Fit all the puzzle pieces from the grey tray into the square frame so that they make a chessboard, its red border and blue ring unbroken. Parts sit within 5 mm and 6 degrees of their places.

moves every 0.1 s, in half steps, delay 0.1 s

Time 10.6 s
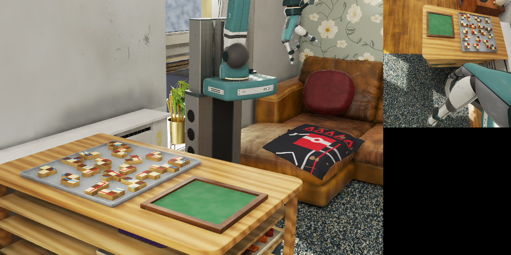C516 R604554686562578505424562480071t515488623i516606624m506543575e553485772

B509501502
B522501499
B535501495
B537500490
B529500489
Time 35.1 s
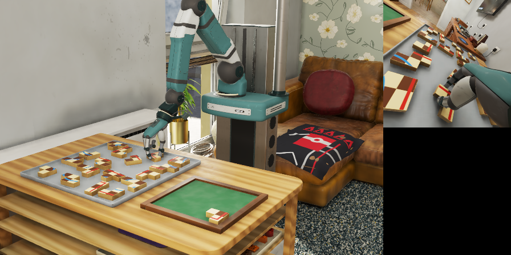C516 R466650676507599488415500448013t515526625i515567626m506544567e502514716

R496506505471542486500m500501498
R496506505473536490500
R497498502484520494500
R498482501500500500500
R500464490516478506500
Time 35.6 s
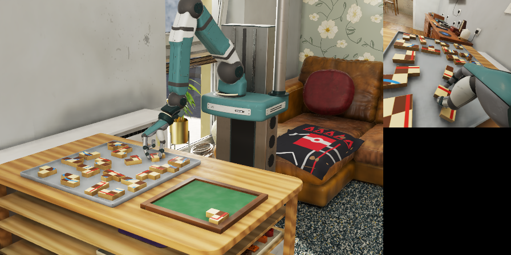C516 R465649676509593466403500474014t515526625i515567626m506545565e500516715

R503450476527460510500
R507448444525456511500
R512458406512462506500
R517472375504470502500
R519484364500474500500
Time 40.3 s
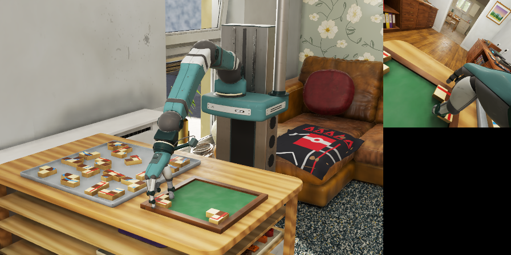C516 R479648572517598487439500420044t515506625i515587626m506544574e512555675

R494458516501500502500
R487456544502500503500
R477464575503498505500
R470476600506498508500
R465488616509498509500
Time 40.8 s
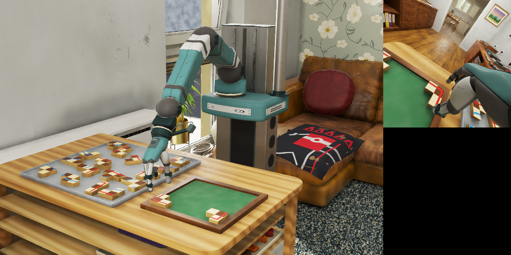C516 R475638583514598488440499420045t515506625i515587626m506544574e512543681

R464496621509500509500
R464502621509500509500
R464508621509500509500
R464516619509500509500
R463522614509502509500
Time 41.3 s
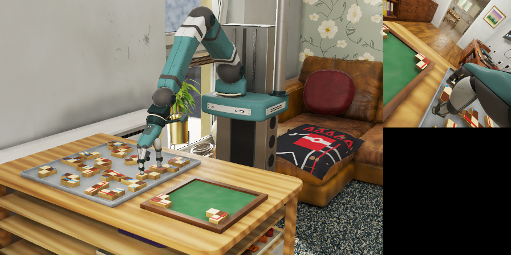C516 R466638613506600494440499420045t515506625i515587626m506544574e509526694

R469528595507502507500
R477534565
R487530534504500502500
R493516515
hold
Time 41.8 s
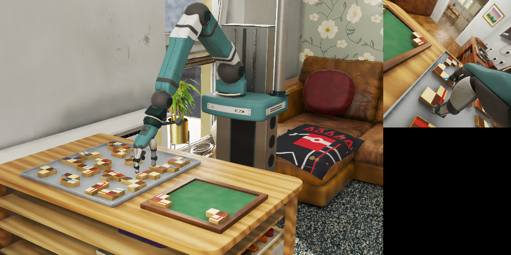C516 R461644631502600499440500420045t515506625i515587626m506544574e506523701

R498502501
hold
hold
R500510500
R500520500
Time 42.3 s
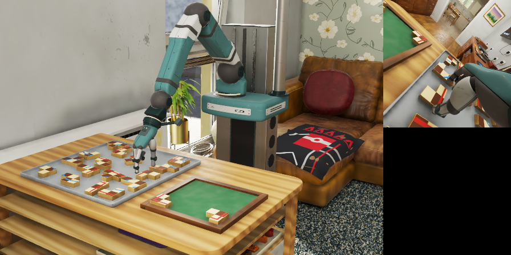C516 R461644631502600499440500420045t515506625i515587626m506544574e505523701

R500530500
R499532498
R500522500
R500510500
hold
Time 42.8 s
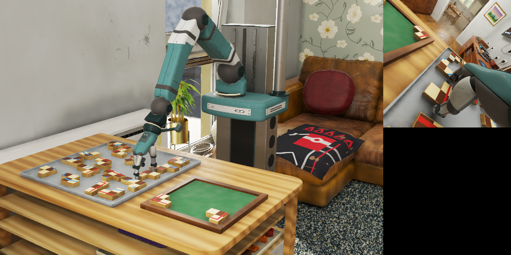C516 R461650631502600499440500420045t515506625i515587626m506544574e504527698

hold
Rt500503500i500496500
hold
Rt500503500i500496500
Rt500503500i500496500
Ri500496500
Rt500503500i500496500
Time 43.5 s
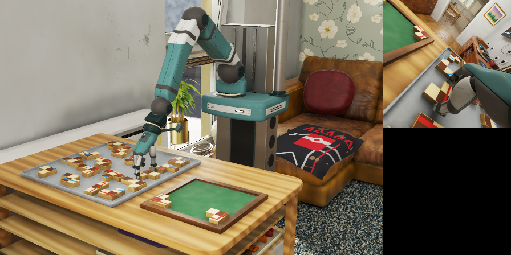C516 R461650631502600499440500420038t515509625i515582626m506544574e503527698

Rt500501500i500498500
Rt500505500i500494500m500500497
R498502501499504498500
R498502501493514493500t500507499i500494499m500500497
R497504502486526488500i501494499m500500497
R496504505482536481500m500500497
R497504507478542479500i501493500m500500497
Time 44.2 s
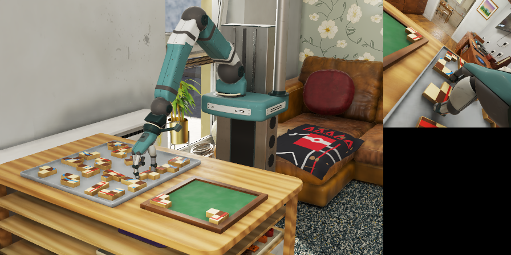C516 R460650631507599492430499429037t515510624i515581625m506544570e503527698

R497504507476538480500
R498502504480530485500m500500497
R500488503492512496500
R502470499504494502500
R511456492510482507500
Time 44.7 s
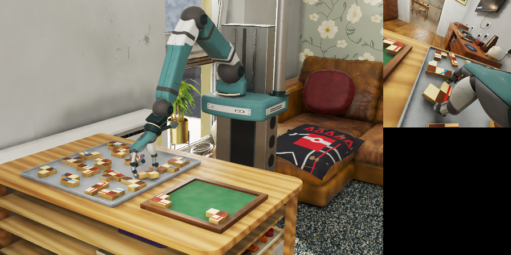C516 R460648631515596475415500447037t515510624i515580626m506544565e502526699

R528456480511476509500
R559466463508474504500
R588478445504476502500
R603492437500476500500
R609500435500476500500
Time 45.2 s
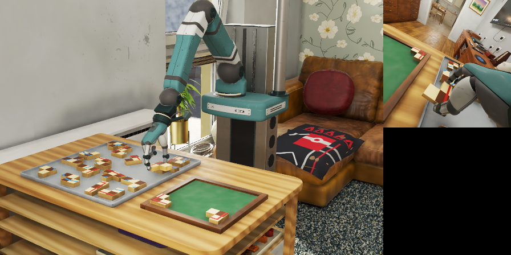C516 R474640623514598485428500431037t515510624i515580626m506544565e510520701

R607508436500476500500
R599512439500478500500
R576518456499484498500t502507500m500501499
R551522471499490498500
R527516486
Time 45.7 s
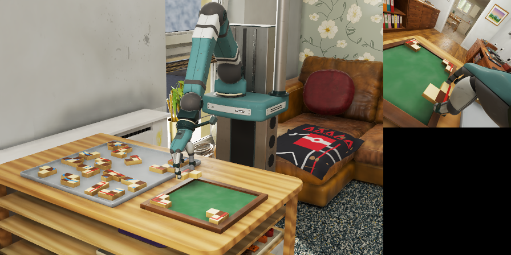C516 R496642610517598488441500419037t516510624i515580626m506545565e520523693

hold
hold
hold
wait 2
R499504498500498500500t499507500
R497508500501498502500
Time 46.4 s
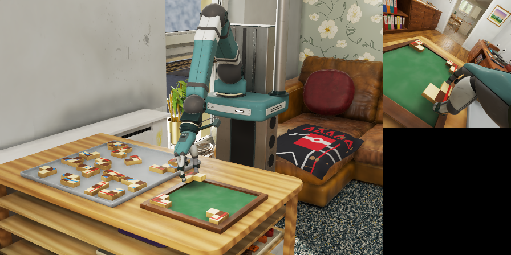C516 R499643609517598487442500418037t516510624i515580626m506545564e521524692

R497512500
R498516501
R500516500
R500518500
R500520500
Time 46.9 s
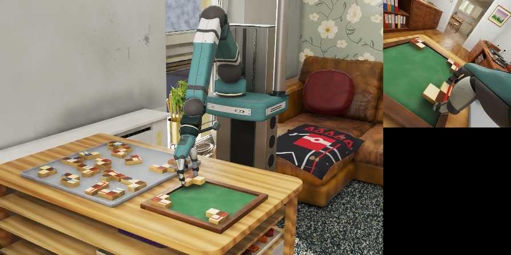C516 R498646609517598488443500418037t515510624i515580626m506545564e520526690

R500522500
R498516501
hold
R498504501
hold
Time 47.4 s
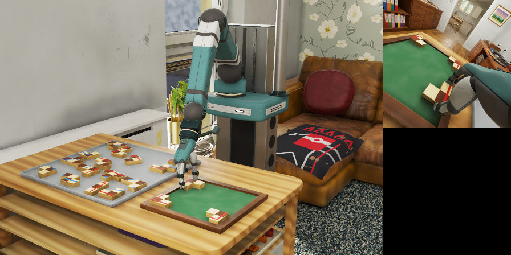C516 R498649609517598488443500418037t516510624i515580626m506545564e519528688

hold
R498502501
Rt500505500i500495500
Rt500502500i500498500
Rt500499500i500501500
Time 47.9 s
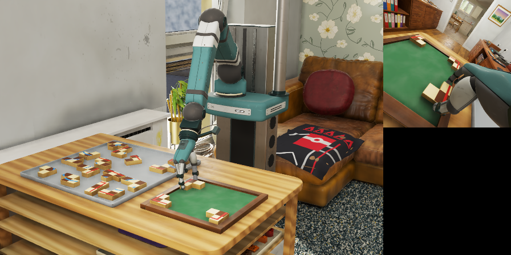C516 R498650609517598488443500418038t516510625i516581626m506545564e519528688

R500502500t499497500i500503500
Rt499496500i500504500
hold
Rt500499500i500503500m500499504
Rm500499506
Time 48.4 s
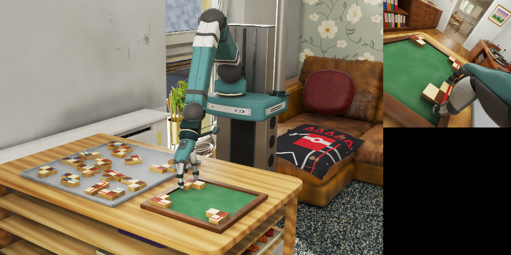C516 R498650609517598488443500418044t516506625i515585626m506545564e519528688

R500500500m500499507
R500486500t499500500m500500505
R500474500m500500504
R501468502
R500472500
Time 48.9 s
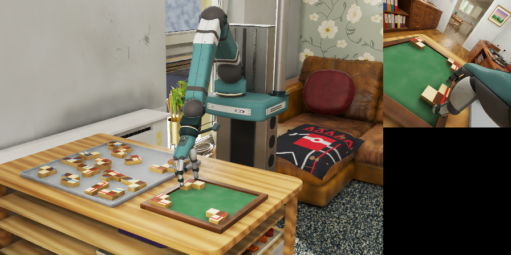C516 R498646609517598488443500418044t515506625i515586626m506544573e520526690

R500484500
hold
hold
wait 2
R474486499502500503500t500493500i500508500
R447472494505498507500t500486500i500515500
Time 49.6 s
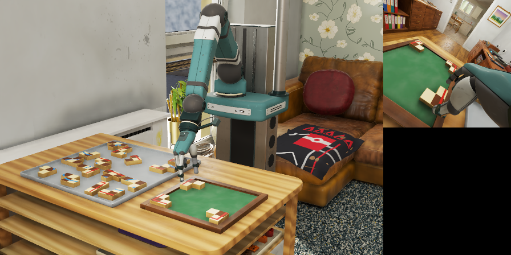C516 R498643609517598488443500418044t515506625i515586626m506544574e521524692

R413470491507498510500i500513499
R389480488509498513500t500493499
R376488487510496515500
R373494487509496516500
R373500490509494516500
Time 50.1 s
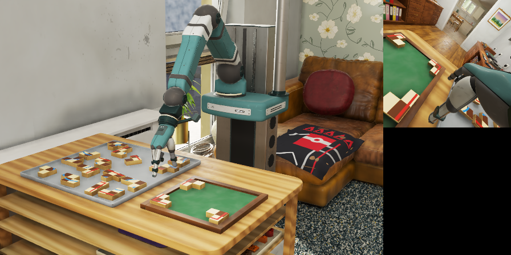C516 R476637606508600495445500417065t515492624i515602625m506544574e513526693

R373504490509494516500
R373508490509492516500
R373514490509492516500
R378522491508492514500
R390528490506492515500
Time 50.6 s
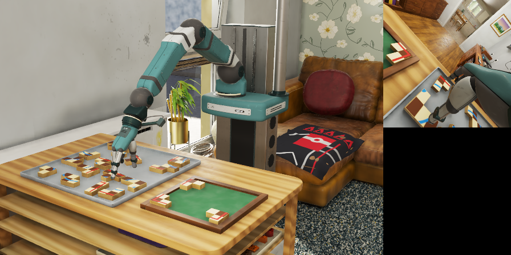C516 R443637603495600504450501413066t515492624i515602625m506544574e499539690

R419532493504494512500
R449534497
R477524499501498504500
hold
hold
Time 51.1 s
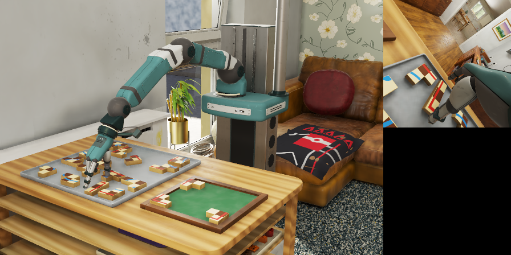C516 R425644602487599507454500411066t515492624i515602625m506544574e491554688

hold
R500510500
R500520500
R500522500
R501518502
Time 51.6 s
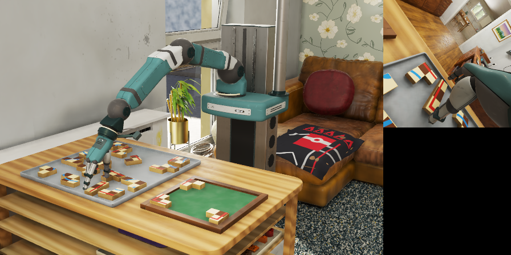C516 R425646602487599507454500411066t515492624i515602625m506544574e491555688

R505512511
R509506520500502500500
R513502525
R512500524
R506496513
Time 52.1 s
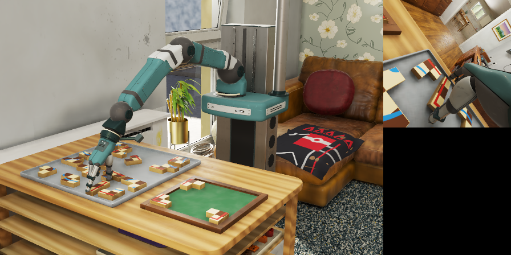C516 R426648605487599507453500411066t515492624i515602625m506544574e491552688

R500488500
R499482496
R499478496
R499486498
hold
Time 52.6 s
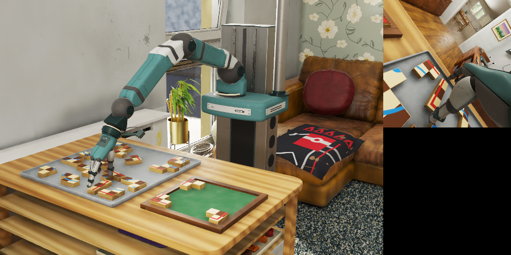C516 R427645606487599507453500411066t515492624i515602625m506544574e492549690

hold
R498504497
R497506492
hold
hold
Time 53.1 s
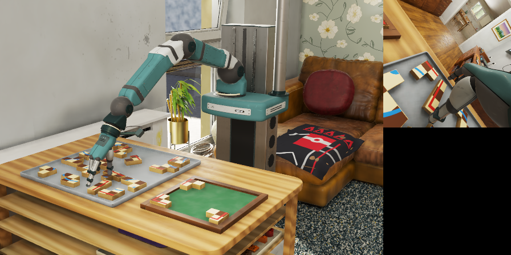C516 R426644605487599507454500411066t515492624i515602625m506544574e492550689

hold
R500512500
R499522498
R498530501
R498530501
R500522500
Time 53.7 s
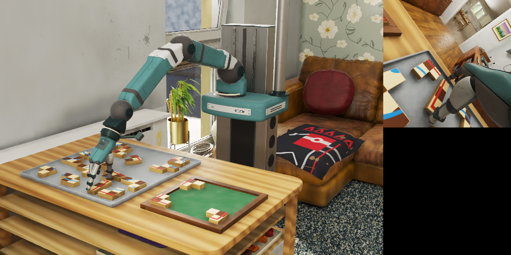C516 R426648605487599507454500411066t515492624i515602625m506544574e491552689

hold
hold
hold
hold
Rt500507500i500494500
hold
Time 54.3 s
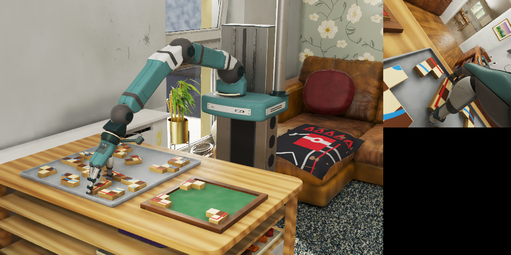C516 R426650605487599507454500411065t515492624i515601625m506544574e491554688

Rt500506500i500494500
Rt500503501i500497501
Rt500507502i500493502m500500498
Rm500500497
R500498500t500508501i500492501m500500497
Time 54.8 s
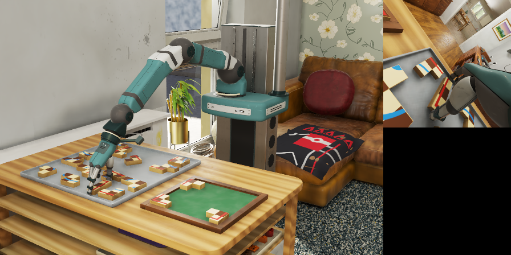C516 R426650605487599507453500411059t515496625i515597625m506544573e491554688

R500480500m500500497
R504460502500500500500m500500497
R530450511500498500500m500500497
R562456522500494500500
R594466532500492500500m500500497
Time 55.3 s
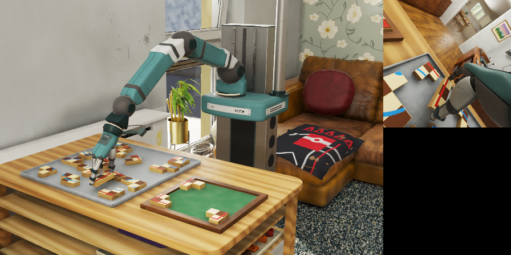C516 R430642606487599506454500411059t515497624i515597625m506544568e493548690

R617476540502488499500
R626486543502486499500
R629492543502486499500m500501498
R631496542502484499500
R632498544502484499500
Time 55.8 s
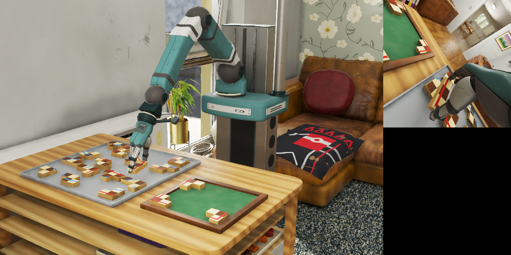C516 R460637617486599505464499407059t515497624i515597625m506544565e506527696

R632500544502482499500
R633504543502482499500
R632506541502480499500
R632508541502478499500
R633512543502476499500
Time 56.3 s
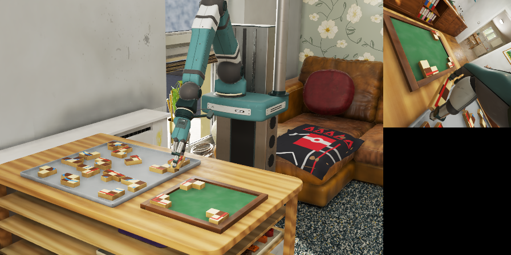C516 R492637628485599503481500402059t515497624i515597625m506545564e520514703

R635516542502476499500
R631524539500474497500
R619532536500476500500
R585546526500482500500
R548558512502490499500
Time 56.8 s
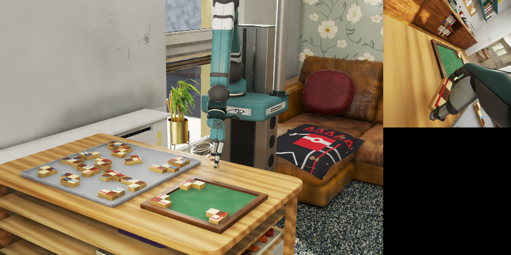C516 R523642639484599499502499400059t515497624i515597625m506545564e532510705

R521556502
R510542497500496500500
R507522500498482511500
R507510503496468525500
R506506505492456533500
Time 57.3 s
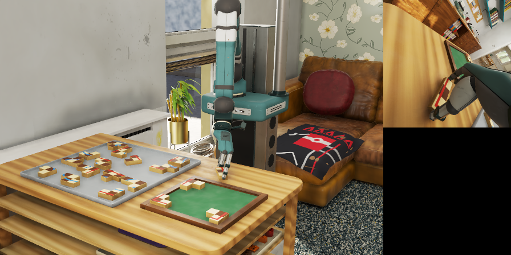C516 R527651639480598497513500401059t515497624i515597625m506545564e534517696

R506506505488452538500
R506506505486452542500
R506508505483456542500
R505508507481464536500
R503506505481474528500
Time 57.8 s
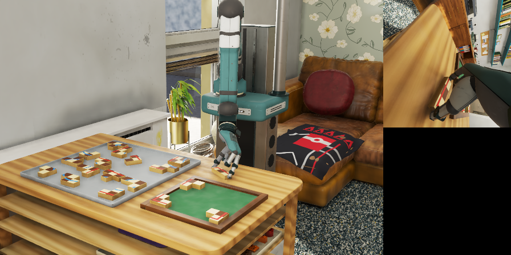C516 R527652640453584472550500414059t515497624i515597625m506545564e536519693

R501504504489486515500
R501504502496494505500
hold
R500504500500500500500
Rt500506501i500494501
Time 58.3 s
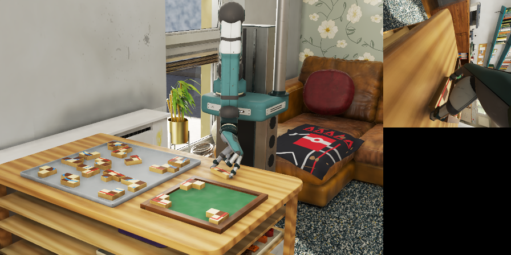C516 R527652640448577463558500419059t515497624i515597625m506545564e536522690

Rt500502500i500498500
Rt500499500i500501500
Rt500497500i500503500
Rt500496500i500504500
hold
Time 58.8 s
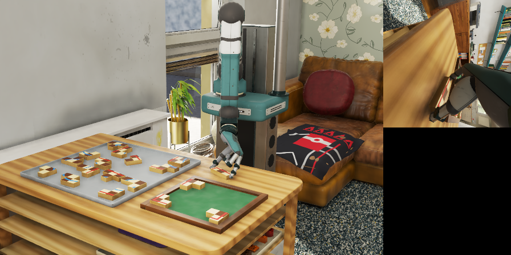C516 R527652640448577463558500419063t514494624i515600625m506545564e536523690

Rm500499504
Rm500499507
R500498500m500499507
R500480500t501500500m500500505
R500464500m500500503
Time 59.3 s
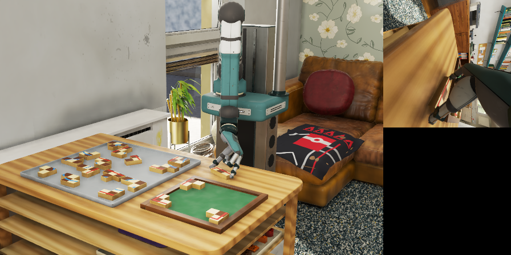C516 R527651640448577463558500419066t515491624i515602625m506543571e536522690

R501470502m500500502
hold
Rm500500501
hold
R497500500502502499500t500507500i500493500
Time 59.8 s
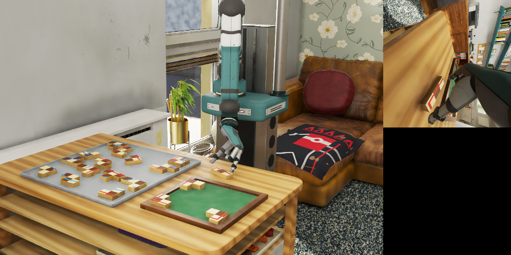C516 R528646640448577463558500419066t515492624i515602625m506543574e537517695

R498496494510512486500t500513500i500486500
R499492488520528469500t500512500i501488500
R500490486522544452500t500512500i501488500
R500492486522558445500t500513500i500487500
R497494485518566443500t500513500i500487500
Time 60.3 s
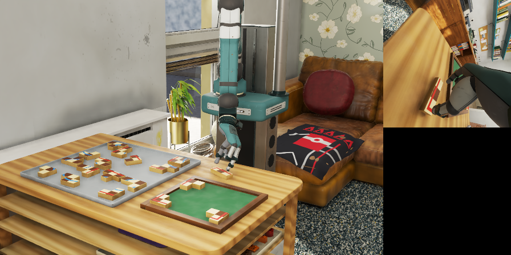C516 R528645639463591484538499407041t515508624i516584625m506543574e536514700

R498496487511570443500t500511500i500494500
R496498491502572444500t500507500i500495500
R495500493495574447500t500502500
R495502496487572448500t500498500i499500500
R497504500481572449500t500506499i500493499m500500499
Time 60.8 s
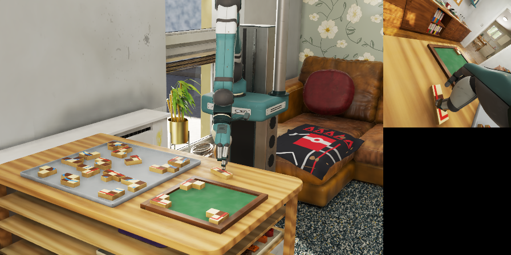C516 R529644637507600497475499403023t515520625i515573625m506543574e534512702

R498506501473568448500t500501500i500499500m500500501
R498508501466564448500t500509499i501492499m500500499
R501510502457558450500t500499500i500502500m500500501
R502512503454550452500
R502512503459534463500
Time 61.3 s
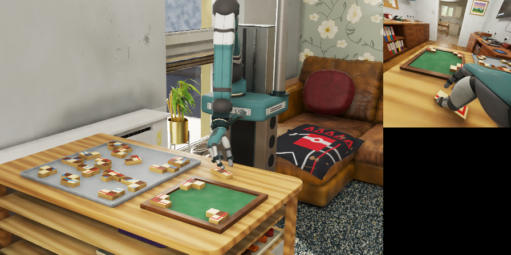C516 R530645635539582457427499432017t515524624i516570625m506543574e532517696

R501510502469522473500
R502506499481510487500
R502504499
hold
hold
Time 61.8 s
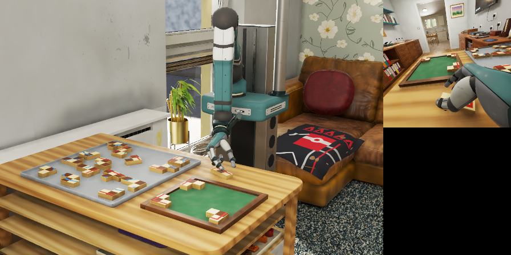C516 R531645635544565437418500443021t515522624i515572625m506543575e530527687

R497512500503500500500
R496522498
R496532498
R497534500
R498524501
hold
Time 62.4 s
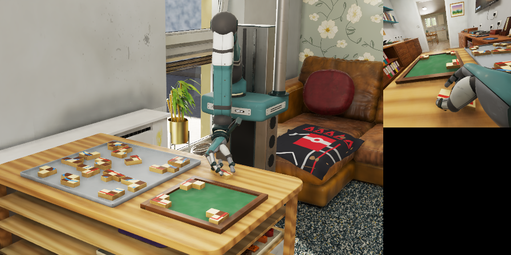C516 R530650634543566438418500443021t515522624i515572625m506543575e529531683

R500502500
hold
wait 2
Rt500504500i500497500
hold
Rt500504500i500497500
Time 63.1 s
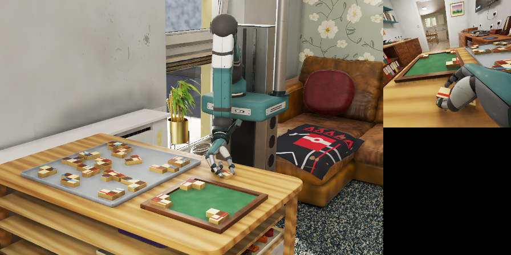C516 R530651634543566438418500443018t515524624i515571625m506543575e529532682

Rt500504500i500497500
Ri500497500
Rt500499500i500501500
Rt500502499i500497499m500500499
Rt500505499i500495499m500500497
R500502500507494507500
R500500497522486517500t500505499m500500497
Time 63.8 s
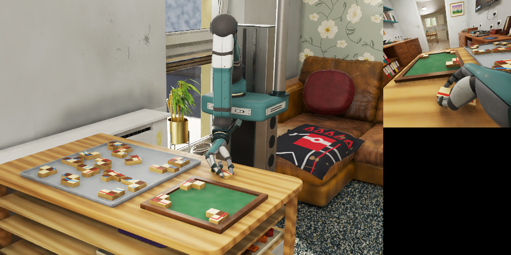C516 R530652634543566439418500443014t515527624i515568625m506543573e529532682

R503498493531476527500t500505499i501495499m500500497
R501496492536468531500m500500497
R503498490537462535500m500500497
R503498493533458536500m500500497
R503498493527458535500
